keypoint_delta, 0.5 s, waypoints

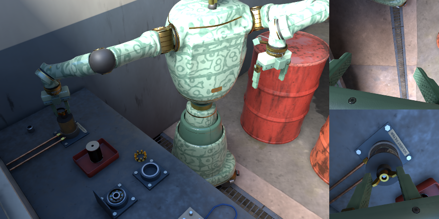R -507 814 942, 0 100 0, 95 0 32, 43. L 363 629 864, 0 100 0, 93 0 37, 110. Base. Camera 958, -3 66 75, 100 5 0

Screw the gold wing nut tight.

R499500500475500492526500509 L500500500500500500500500500 B500500500
